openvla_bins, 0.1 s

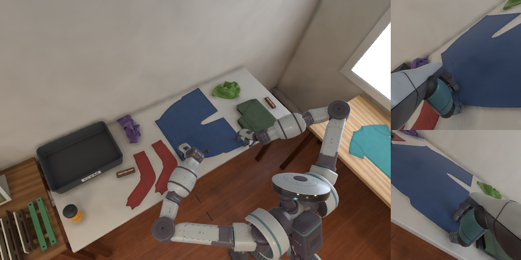R 339 89 1798, -9 54 84, -56 -72 40, 33, tips 22 32 153, 30 86 154, 6 85 154. L -69 180 1697, -9 54 84, 56 72 -40, 36, tips 22 -30 153, 30 -86 155, 6 -86 154. Base. Camera 1546, 8 -54 -84

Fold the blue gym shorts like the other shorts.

127 127 128 128 128 128 55 128 129 128 128 127 128 128 127 128 127 127 129 128 128 128 60 128 128 128 128 130 128 128 129 128 128 128 128
